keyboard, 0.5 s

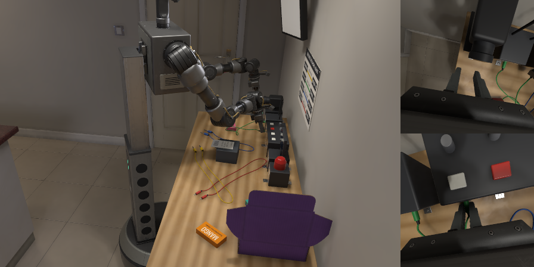R 381 908 1709, 30 95 -5, -14 0 -99, 11. L 386 810 1977, 25 97 -3, -13 0 -99, 30. Base. Camera 962, 1 48 88, 100 -2 0

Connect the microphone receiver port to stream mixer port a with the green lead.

R> d7 s1 x11
